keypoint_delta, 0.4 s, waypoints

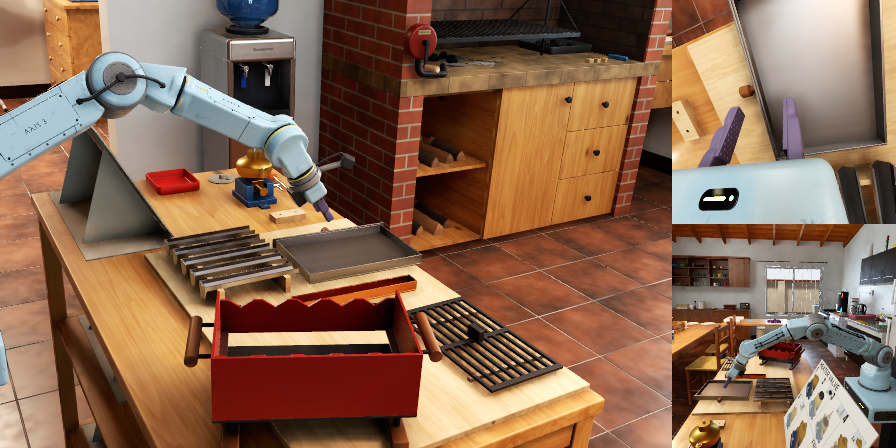R 6 563 1404, 48 85 21, 39 0 -92, 47. Base. Camera 657, 2 38 92, 100 -4 0

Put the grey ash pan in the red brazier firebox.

R512519538488503507498503501 B500500500
